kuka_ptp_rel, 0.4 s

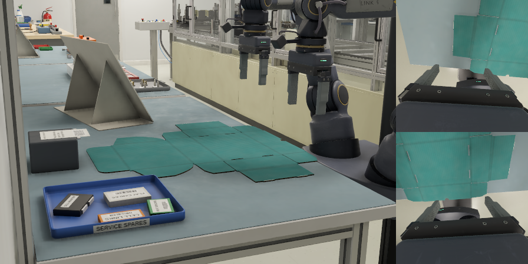R joints -25 11 6 91 -19 89 33, 380 -118 175, 2 0 -100, 0 -100 0, 110. L joints -13 8 3 90 -20 87 18, 408 211 161, 2 0 -100, 0 -100 0, 110. Torso joints 389. Base. Camera 1066 1224 397, -35 -90 -25, -93 36 0

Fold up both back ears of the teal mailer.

R: PTP_REL {A1 7.26, A2 5.12, A3 -4.07, A4 -1.72, A5 -2.42, A6 -10.33, A7 -9.22}
R: GRIP(64.5)
L: PTP_REL {A1 1.41, A2 8.38, A3 -0.94, A4 -3.00, A5 -1.76, A6 -9.20, A7 -0.12}
L: GRIP(70.8)
